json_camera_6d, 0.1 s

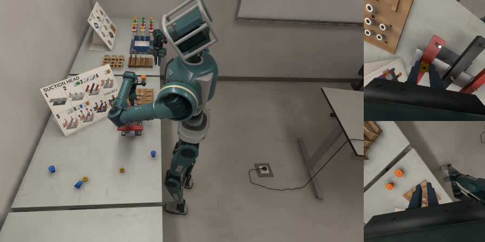R -171 -405 1656, -8 69 72, 94 30 -18, 14. L -314 -107 1491, -8 69 72, 33 70 -63, 24. Base. Camera 1970, 7 -69 -72
{"right": {"position": [-0.171, -0.405, 1.656], "rotation": [0.337, -0.657, 0.675, 0.938, 0.297, -0.179], "gripper": 0.014}, "left": {"position": [-0.314, -0.107, 1.491], "rotation": [0.941, -0.189, 0.281, 0.330, 0.700, -0.633], "gripper": 0.024}, "base": [0.000, 0.000, 0.000]}

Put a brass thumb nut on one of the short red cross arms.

{"right": {"position": [-0.171, -0.405, 1.656], "rotation": [0.337, -0.657, 0.675, 0.938, 0.297, -0.179], "gripper": 0.014}, "left": {"position": [-0.314, -0.107, 1.491], "rotation": [0.952, -0.165, 0.259, 0.297, 0.706, -0.642], "gripper": 0.014}, "base": [0.000, 0.000, 0.000]}
